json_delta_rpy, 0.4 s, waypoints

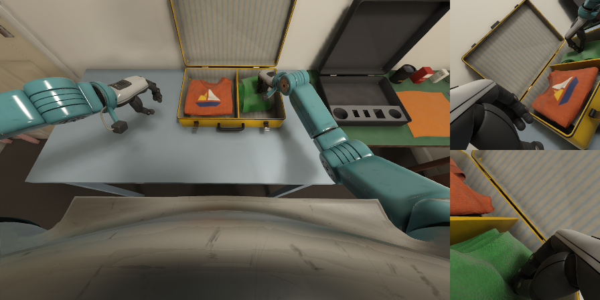R 660 -153 38, 23 8 -97, 92 31 25, 0, tips 13 42 124, 20 48 125, 4 49 124. L 451 228 178, 24 -10 -97, -89 38 -26, 28, tips 15 -25 124, 21 -68 125, 4 -69 125. Base. Head 1 66. Camera 130 1 553, 41 0 -91, 1 -100 0

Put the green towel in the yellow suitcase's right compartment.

{"right": {"position": {"x": 0.0, "y": 0.0, "z": -2.1}, "thumb": {"thumb_x": 3.5, "thumb_y": 12.3, "thumb_z": -4.2}, "index": {"index_x": -0.7, "index_y": -10.0, "index_z": -3.8}, "middle": {"middle_x": 0.3, "middle_y": -2.2, "middle_z": -0.7}}, "left": {"position": {"x": 0.0, "y": -0.3, "z": -0.3}, "thumb": {"thumb_x": -0.1, "thumb_y": 0.4, "thumb_z": 0.2}, "index": {"index_x": 0.0, "index_y": 0.1, "index_z": 0.0}}, "base": {"forward": 0.0, "left": 0.2, "turn_left": 0.0}}
